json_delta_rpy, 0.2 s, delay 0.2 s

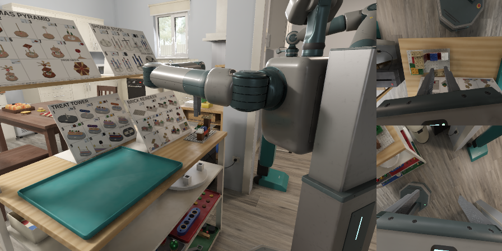R 460 -389 305, 0 0 -100, 0 -100 0, 128. L 638 116 154, 0 1 -100, -68 73 1, 31. Base. Camera -431 671 458, 87 -40 -30, -42 -91 -1

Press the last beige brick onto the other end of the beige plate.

{"left": {"position": {"x": 6.2, "y": -12.5, "z": -6.4}, "rotation": {"roll": 0.0, "pitch": 0.1, "yaw": -0.8}, "grip": 0.16}}
